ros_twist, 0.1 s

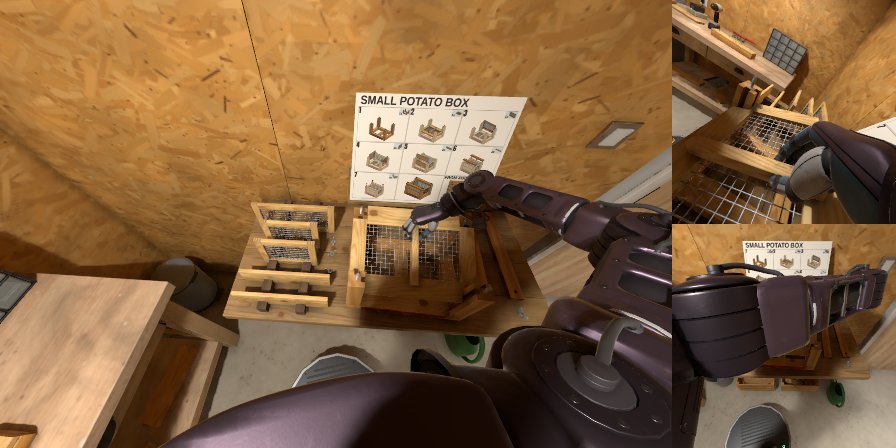R 407 -304 215, -17 12 -98, 32 95 6, 12, tips 12 29 104, 19 53 105, 5 54 105, -9 36 47, -18 35 43. Base. Head -11 54. Camera 123 -19 751, 57 -11 -81, -20 -98 0

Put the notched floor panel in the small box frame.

twist: {linear: {x: -0.003, y: -0.008, z: -0.024}, angular: {x: 0.00, y: 0.00, z: 0.00}}
gripper: {position: 0.000}
thumb: {thumb_x: 0.000, thumb_y: 0.000, thumb_z: 0.000}
index: {index_x: 0.000, index_y: 0.000, index_z: 0.000}
middle: {middle_x: 0.000, middle_y: 0.000, middle_z: 0.000}
ring: {ring_x: 0.000, ring_y: 0.000, ring_z: 0.000}
little: {little_x: 0.000, little_y: 0.000, little_z: 0.000}
cmd_vel: {linear: {x: 0.000, y: 0.000}, angular: {z: 0.00}}
head: {pan: 0.00, tilt: 0.00}
